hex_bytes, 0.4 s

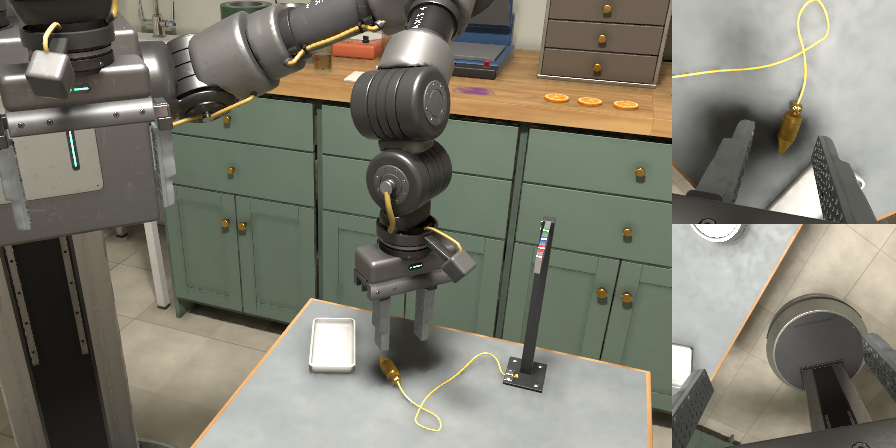R -210 244 544, 0 100 0, -92 0 -40, 110. L 81 485 688, 0 100 0, -92 0 -39, 44. Camera 555, 0 44 90, 100 0 0

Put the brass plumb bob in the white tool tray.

7FF8008008008008000007DC8268907FF8038459AA
